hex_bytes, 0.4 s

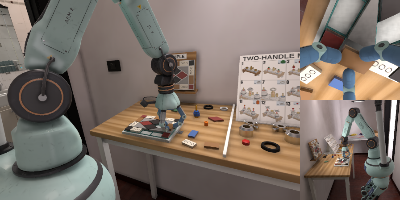R 44 313 595, 1 100 0, 49 0 87, 27, tips 0 -21 132, 21 10 133, -19 9 133. Base. Camera 348, -3 30 95, 99 11 0

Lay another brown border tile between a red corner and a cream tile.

8207FC8457E58017E2E8F800800800800800800800800800800800800
